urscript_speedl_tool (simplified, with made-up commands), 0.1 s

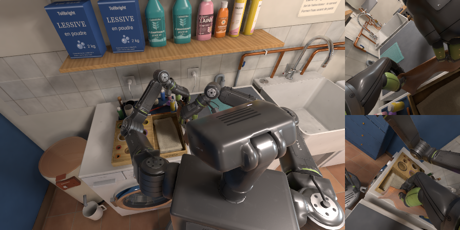R 52 628 531, -1 100 0, -99 -1 -16, 0, tips 15 46 121, 18 61 125, 4 59 124, -12 56 122, -28 58 109. L 28 629 689, -1 100 0, -99 -1 -16, 0, tips 16 -46 121, 19 -62 125, 4 -59 124, -13 -55 122, -27 -57 110. Base. Camera 788, -3 72 70, 100 5 0

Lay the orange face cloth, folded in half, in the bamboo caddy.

right: speedl(in_tool([-0.004, 0.058, 0.042, 0.00, 0.00, 0.00]), a=5)
right: rq_move(255)
right: set_thumb([0.000, 0.000, 0.000])
right: set_index([0.000, 0.000, 0.000])
right: set_middle([0.000, 0.000, 0.000])
right: set_ring([0.000, 0.000, 0.000])
right: set_little([0.000, 0.000, 0.000])
left: speedl(in_tool([0.001, 0.060, 0.046, 0.00, 0.00, 0.00]), a=5)
left: rq_move(255)
left: set_thumb([0.000, 0.000, 0.000])
left: set_index([0.000, 0.000, 0.000])
left: set_middle([0.000, 0.000, 0.000])
left: set_ring([0.000, 0.000, 0.000])
left: set_little([0.000, 0.000, 0.000])
set_base([0.000, 0.000, 0.00])
